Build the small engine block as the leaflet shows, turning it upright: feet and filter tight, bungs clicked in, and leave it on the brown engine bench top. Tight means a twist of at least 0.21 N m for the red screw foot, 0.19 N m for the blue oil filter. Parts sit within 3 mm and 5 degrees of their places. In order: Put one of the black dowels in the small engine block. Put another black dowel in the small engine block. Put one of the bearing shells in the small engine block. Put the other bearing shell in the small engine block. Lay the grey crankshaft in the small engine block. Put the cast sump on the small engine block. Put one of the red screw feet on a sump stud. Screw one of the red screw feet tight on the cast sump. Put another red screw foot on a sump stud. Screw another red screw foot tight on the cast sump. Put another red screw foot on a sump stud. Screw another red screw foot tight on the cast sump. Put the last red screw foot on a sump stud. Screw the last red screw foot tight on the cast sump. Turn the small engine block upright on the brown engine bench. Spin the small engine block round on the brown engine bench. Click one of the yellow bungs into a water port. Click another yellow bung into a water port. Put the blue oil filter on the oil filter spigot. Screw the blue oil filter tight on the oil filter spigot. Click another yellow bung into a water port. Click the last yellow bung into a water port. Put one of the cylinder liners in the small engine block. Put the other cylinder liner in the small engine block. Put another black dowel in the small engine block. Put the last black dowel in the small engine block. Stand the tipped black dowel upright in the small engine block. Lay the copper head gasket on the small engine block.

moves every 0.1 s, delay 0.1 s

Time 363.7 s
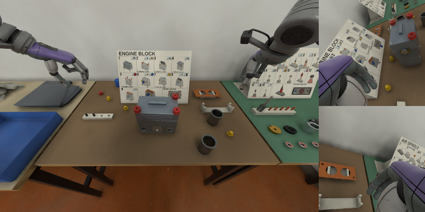C545 R578553339500600500554500584038t515520624i524573625m506573625r490540566e614510259 L418553340500600500413500450038t515479624i523427626m507426625r490460566e381522262 E500545

hold
R499500500
hold
hold
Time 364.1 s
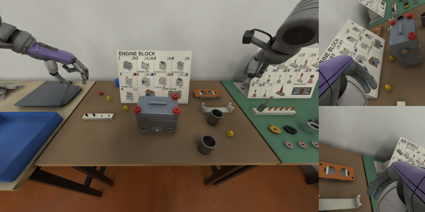C545 R579552339500600500554500584038t515520624i524573625m506573625r490540566e614510259 L418553340500600500413500450038t515479624i523427626m507426625r490460566e381522262 E500545

B501502500
B506509500
B512517500
B516525501
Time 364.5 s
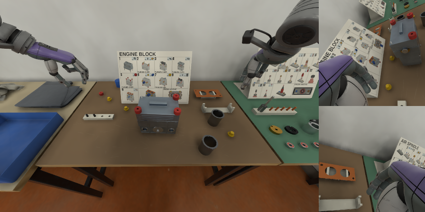C545 R579553339500600500554500584038t515520624i524573625m506573625r490540566e614510259 L417552341500600500413500450038t515479624i523427626m507426625r490460566e381522262 E500545

B519528501
B518528500
B515523500
B511517500
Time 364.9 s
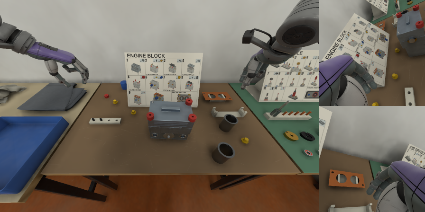C545 R579552339500600500554500584038t515520624i524573625m506573625r490540566e614510259 L418553340500600500413500450038t515479624i523427626m507426625r490460566e381522261 E500545

hold
hold
hold
hold
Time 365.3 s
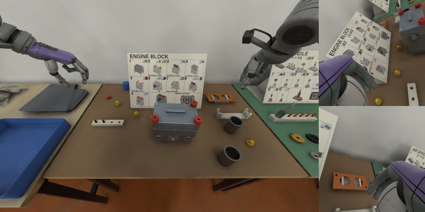C545 R579552339500600500554500584038t515520624i524573625m506573625r490540566e614510260 L418552340500600500413500450038t515479624i523427626m507426625r490460566e380522262 E500545

hold
hold
hold
hold
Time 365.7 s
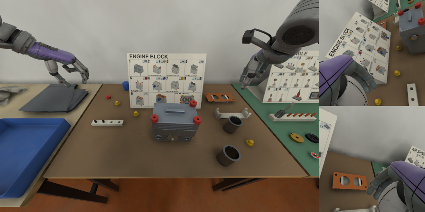C545 R579552339500600500554500584038t515520624i524573625m506573625r490540566e614510259 L418553340500600500413500450038t515479624i523427626m507426625r490460566e381522262 E500545

L500503503500498500500t500503500i500497500m500497500
L499507507500494500500
L499513513500489500500t500503500
L500518518500486500500
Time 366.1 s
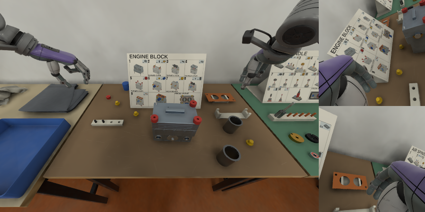C545 R579552339500600500554500584038t515520624i524573625m506573625r490540566e614510259 L417555343500600500418500443043t515482624i523424626m507424625r490460566e381522262 E500545

L500521522500483500500
L499522523500481500500
L499523523501481500500
L500523523501481501500
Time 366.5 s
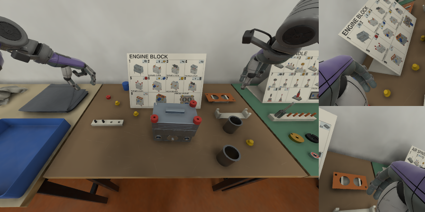C545 R579552339500600500554500584038t515520624i524573625m506573625r490540566e614510259 L417565353501600499435500424044t515482624i523424626m507423625r490460566e383525265 E500545

L500522523501481501500
L499522523501481500500
L499523523500481500500e509500513
L499523523500481500500
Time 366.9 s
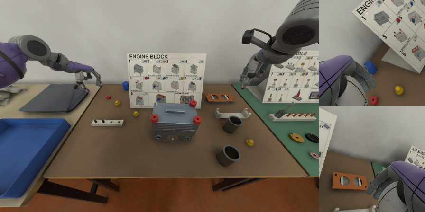C545 R579552339500600500554500584038t515520624i524573625m506573625r490540566e614510259 L417573361501600500456500410044t515482624i523424626m507423625r490460566e385526269 E500545

L500522524501482501500
L500523524501482501500
L499522523501481500500
L499522523501481500500
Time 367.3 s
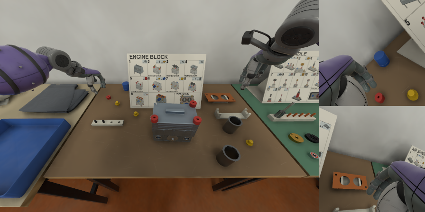C545 R579553339500600500554500584038t515520624i524573625m506573625r490540566e614510259 L417583372500600500481500402044t515483624i523424626m507423625r490460566e390528276 E500545

L499523523500481501500
L500522523500481501500
L500521522501482501500
L499520521501483501500
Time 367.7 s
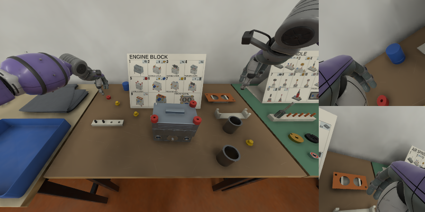C545 R579553339500600500554500584038t515520624i524573625m506573625r490540566e614510259 L417594382500600500512500401044t515483624i523424626m507423625r490460566e401533286 E500545

L499515515500488501500
L500510510500492500500
hold
L500501501
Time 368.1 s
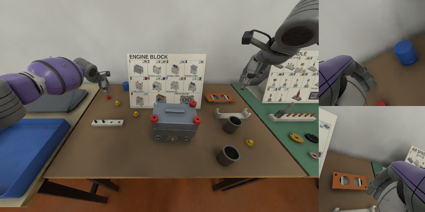C545 R579553339500600500554500584038t515520624i524573625m506573625r490540566e614510259 L417598387501600500525500403044t515483624i523424626m507423625r490460566e408535291 E500545

hold
hold
L498503500
L497507500500499501500
L495513499
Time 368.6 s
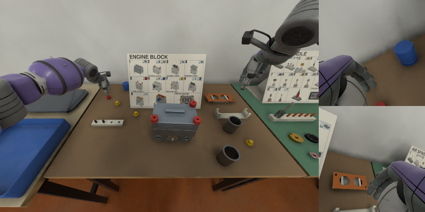C545 R579553339500600500554500584038t515520624i524573625m506573625r490540566e614510259 L416598387500600500525500403044t515483624i523424626m507423625r490460566e408535291 E500545

L494518499
L495520499e503507502
L498519499
L500513500
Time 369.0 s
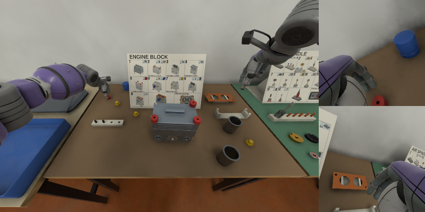C545 R579553339500600500554500584038t515520624i524573625m506573625r490540566e614510259 L414605387500600500526500403044t515483624i523424626m507423625r490460566e409538291 E500545

L500509500
hold
hold
hold
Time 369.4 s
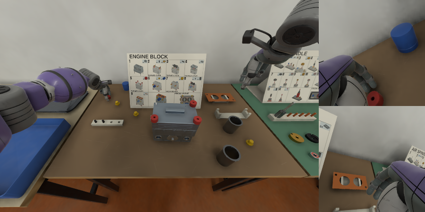C545 R579552339500600500554500584038t515520624i524573625m506573625r490540566e614510259 L414609387500600500526500403044t515483624i523424626m507423625r490460566e410540291 E500545

Lt500495500i500505500m500505500
hold
Lt500495500i500505500m500505500
Lt500496500i500506500m500505500
Lt500496500i500505500m500505500
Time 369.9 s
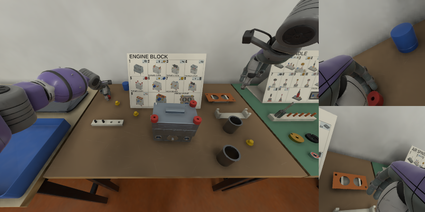C545 R579552339500600500554500584038t515520624i524573625m506573625r490540566e614510259 L414609387500600500526500403034t515478624i523429626m507428625r490460566e410540291 E500545

Li500506500m500505500
Lt500496500i500506500m500505500
L500501500t500496500i500506500m500505500
Lt500496500i500504500m500505500
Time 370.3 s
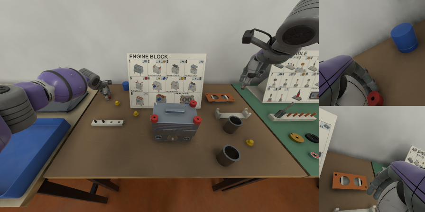C545 R579552339500600500554500584038t515520624i524573625m506573625r490540566e614510259 L414609387500600500526500403025t515474624i523435626m507434625r490460566e410540291 E500545

Lt500501500i500500499m500505500
Lt500492498i499505498m499503498
Lt501483495i499509497m499506497r500500497
hold
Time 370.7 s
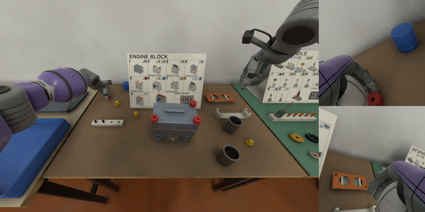C545 R579552339500600500554500584038t515520624i524573625m506573625r490540566e614510259 L414609387500600500526500403021t515474624i523438625m506438625r490460566e410540291 E500545

Lr500500497
L500499500r500500497
L500496500
L500492500t502485496r500500497
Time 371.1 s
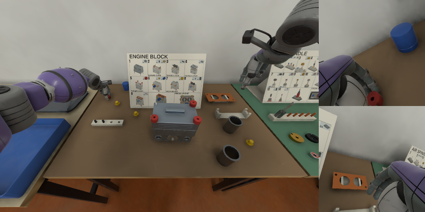C545 R579552339500600500554500584038t515520624i524573625m506573625r490540566e614510259 L414609387499600500526500403020t515472624i524438625m506437625r490460562e410540291 E500545

L500488500
L500488500m500506497r500499497
L500491501
L500495501
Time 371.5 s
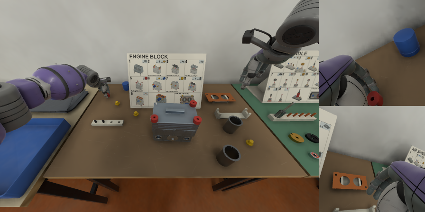C545 R579552339500600500554500584038t515520624i524573625m506573625r490540566e614510259 L414604387499600500526500403020t515472624i524438625m506437625r490459558e409538291 E500545

L500498500r500499498
hold
hold
hold
L504497497500497500500
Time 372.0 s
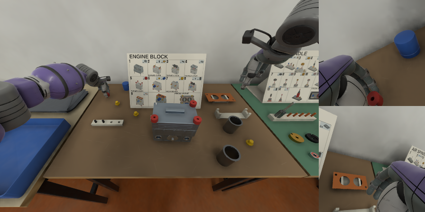C545 R579552339500600500554500584038t515520624i524573625m506573625r490540566e614510259 L414604387500600500526500403020t515472624i524438625m506437625r490458556e409537291 E500545

L510494493500494500500
L518490488500489500500
L525487483500485500500t502484496i498509498m500507498r500499500
L529484481500483500500t502482495i498510497m500508497e499486501
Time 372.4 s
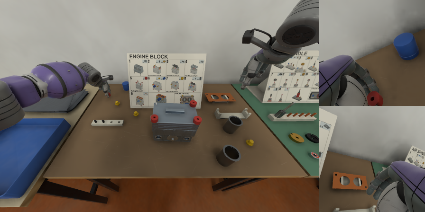C545 R579552339500600500554500584038t515520624i524573625m506573625r490540566e614510259 L418601384500600500535500406020t515472624i524438625m506437625r490458556e407535290 E500545

L531483479500481500500t503480494i498511497m500509497e503485503
L531483479500481500500t503479493i498511496m499509496e507487505
L532482478500480500500e510489506
L532482479500480500500m499509496e515489509
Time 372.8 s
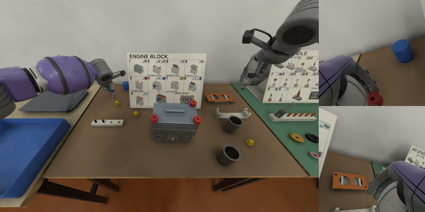C545 R579552339500600500554500584038t515520624i524573625m506573625r490540566e614510259 L432594374500600501561501421019t515472624i524438626m506437625r490457556e408528291 E500545

L533483479499480500500
L533484478499481500500
L533483478499481500500
L532482479499481500500
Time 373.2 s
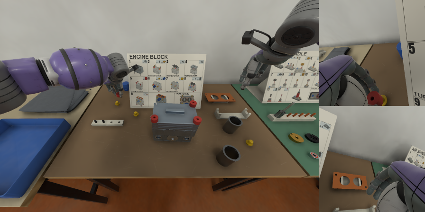C545 R579553339500600500554500584038t515520624i524573625m506573625r490540566e614510259 L444588366500600502579501438019t516472624i524438626m506437625r490457556e414526294 E500545

L532483479499481499500
L532484479499481499500e527489510
L532484478499481500500e531483510
L533482478499480500500e533479508
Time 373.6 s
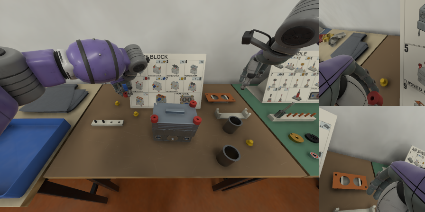C545 R579553339500600500554500584038t515520624i524573625m506573625r490540566e614510259 L457580357500600502593500463019t516472624i524438626m506437625r490457556e423523298 E500545

L533482478499480500500e534477506
Re500500500 L532483479499481500500e534477503
L532483479499481500500e534478501
L532482479499481499500t501480494i498512496e533479499
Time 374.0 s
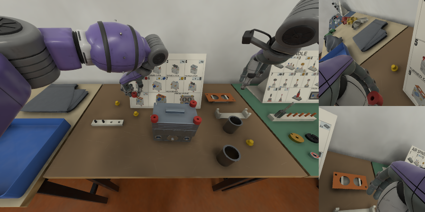C545 R579553339500600500554500584038t515520624i524573625m506573625r490540566e614510259 L471573348499600502600501491019t516472624i524438626m506437625r490457556e437513301 E500545

L532482478500481499500e533478497
L532483478500481500500e533480495
L531483479500481500500e535481494
L530486480499481499500e531487494
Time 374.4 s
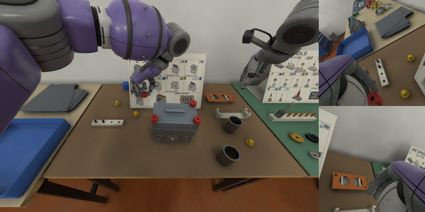C545 R579552339500600500554500584038t515520624i524573625m506573625r490540566e614510259 L486564337499600503597500522019t515472624i523438625m506437625r490457556e454503299 E500545

L528490482499483499500e533481489
L517501489500490499500e525483490
L507509496500496500500e514493494
L501509499e504501499
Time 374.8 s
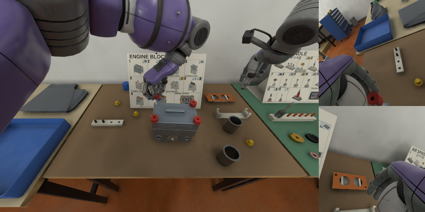C545 R579552339500600500554500584038t515520624i524573625m506573625r490540566e614510259 L495562331499600503591500541019t515472624i523438625m506437625r490457556e464497296 E500545

Le501501500
hold
L500500500
L500501500
L500505501
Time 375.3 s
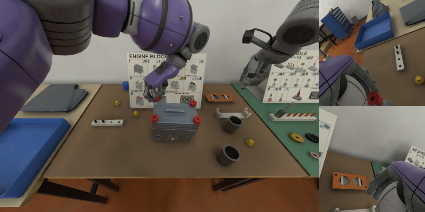C545 R579552339500600500554500584038t515520624i524573625m506573625r490540566e614510259 L495564331499600502591500542019t515472624i523438625m506437625r490457556e465497295 E500545

L499509501500500501500
L499509500e505501500
L500508500
L500507500
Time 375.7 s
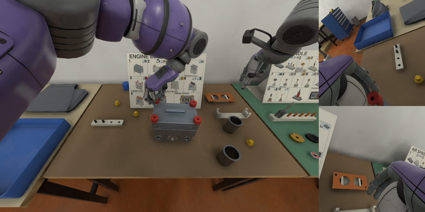C545 R579552339500600500554500584038t515520624i524573625m506573625r490540566e614510259 L495567331498600502591501542019t515472624i523438625m506437625r490457556e466498296 E500545

L500507500
L500504500
hold
hold
L500502500500508500500
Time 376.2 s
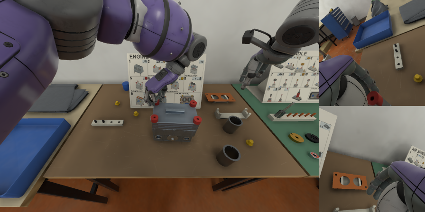C545 R579553339500600500554500584038t515520624i524573625m506573625r490540566e614510259 L495569331498600502591501542019t515472624i523438625m506437625r490457556e466499296 E500545

L500502500500518500500t502482495i499510497m500508497e491500502
L500503500500534500500t502484496i499509498m500506498e478505506
L500503501500548500500t501486496i499508497e471501505
L500502501500555500500t501487496m500505498
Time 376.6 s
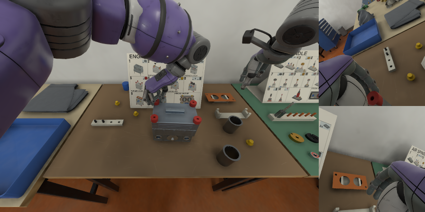C545 R579552339500600500554500584038t515520624i524573625m506573625r490540566e614510259 L495569331499600502599501517019t515472624i524438626m506438625r490457556e462499297 E500545

L501502501500556500500t501488497i498507498
L501503500500557500500
L501502500499556499500t502484496i498509498m500506498e454501498
L501502501499556499500t502483495i499509497m500507498
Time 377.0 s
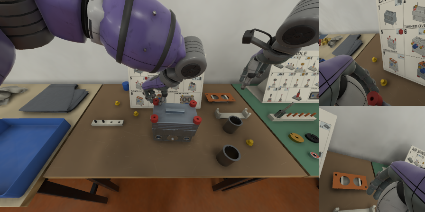C545 R579552339500600500554500584038t515520624i524573625m506573625r490540566e614510259 L495569332501600503580501441020t515472624i523438626m506437625r490457556e448495296 E500545

L501502501500556499500e449503491
L501502500500557500500t502484496m500506498
L501502499500556500500e450509486
L501503499500554499500
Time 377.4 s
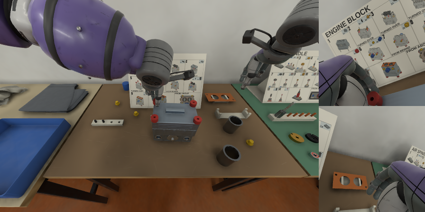C545 R579552339500600500554500584038t515520624i524573625m506573625r490540566e614510259 L495569332502600501512501401019t515472624i524439625m507438625r490457556e427496293 E500545

L501503499500553499500e463512487
L501503499499548499500
L501503499499542499500t502485496i499508498
L501502499500539499500
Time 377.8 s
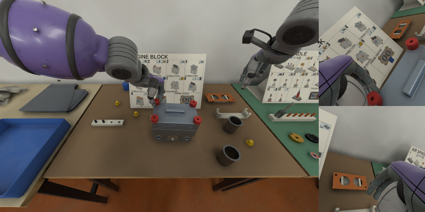C545 R579553339500600500554500584038t515520624i524573625m506573625r490540566e614510259 L495570332502600498436500424019t514472624i524439625m507437625r490457556e410502287 E500545

L501502500501537499500t502486496e489533504
L501502500500538499500m500505498e494545509
L500502499499539500500t502486497i498506498e503549512
L500503499499544500500
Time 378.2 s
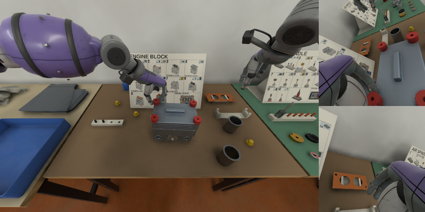C545 R579552339500600500554500584038t515520624i524573625m506573625r490540566e614510259 L495569332501600498407501462019t515473624i524439626m507438625r490457556e408513289 E500545

L500503499500550500500
L500503499500554500500
L500503500499556500500t501487497e548511521
L500503500499557500500m500504499
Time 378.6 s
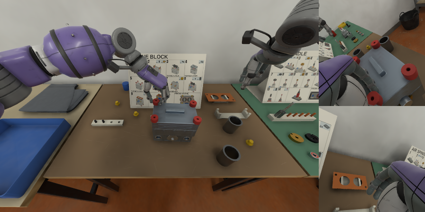C545 R579553339500600500554500584038t515520624i524573625m506573625r490540566e614510259 L495569331499600498408500539020t516472624i523438626m507437625r490457556e423526298 E500545

L500503499499557500500e558496515
L500503499500557500500
L500503499500557501500e558492506
L500503499500554501500e551483501
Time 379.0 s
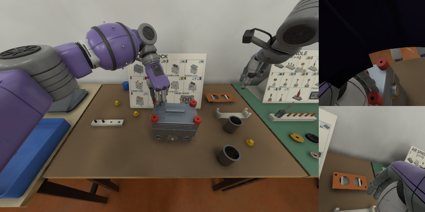C545 R579552339500600500554500584038t515520624i524573625m506573625r490540566e614510259 L495569331499600499467501594020t516472624i523438626m507437625r490457556e446524303 E500545

L500502500500552501500e545471496
L500502500500539501500e532474495
L500502500500519501500t499488497
hold
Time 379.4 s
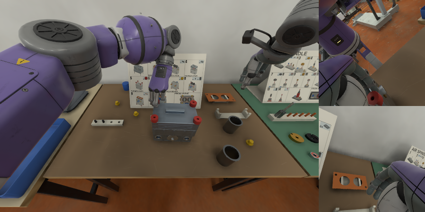C545 R579552339500600500554500584038t515520624i524573625m506573625r490540566e614510259 L495569331497600500526501597020t516473624i523438626m507437625r490457556e458515302 E500545

hold
hold
L500502500500499500500t500489497i500507498
L500502500500497500500t500495499i500503499m500502500
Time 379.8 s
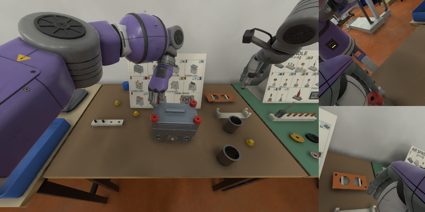C545 R579552339500600500554500584038t515520624i524573625m506573625r490540566e614510259 L495569331497600500530501596020t516473624i523438626m507437625r490457556e459515302 E500545

L500503500500493500500t500501500i499500500m499500500
L500502500500484500500i499499500m500499500
L501502501500473500500t500501500i499498500m500498500e486501502
L501502501500460500500t500502500i500497500m501498500
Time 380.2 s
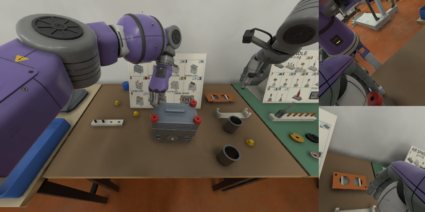C545 R579552339500600500554500584038t515520624i524573625m506573625r490540566e614510259 L495569331497600500518500598022t515474624i523437626m506436625r490457556e457515302 E500545

L500501500500451500500t500503500i500497500m500497500
L499500500500446499500i500497500m500497500
L499500500500445499500t500501500m500497500e440502492
L500500501500445499500m500497500
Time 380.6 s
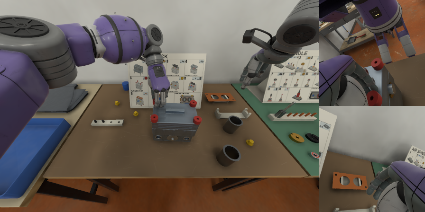C545 R579552339500600500554500584038t515520624i524573625m506573625r490540566e614510259 L495570331497600499453500588028t515477624i523434626m507433625r490457556e441515302 E500545

L500500501500445499500m500499500
L500500500500446499500e452486479
L500500500500446499500m500501500
L500500500500448499500e473467477
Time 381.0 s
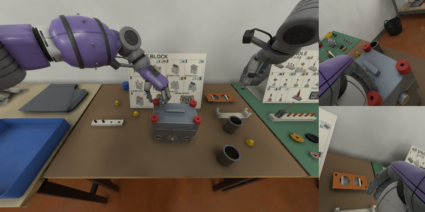C545 R579552339500600500554500584038t515520624i524573625m506573625r490540566e614510259 L495570331499600497404500528030t515477624i523432626m507431625r490457556e419512295 E500545

L500500500501451499500
L500500500501462499500i500499500m500499500r500500501e505453483
L500500499500475499500i500498500r500501502
L500499500500483500500
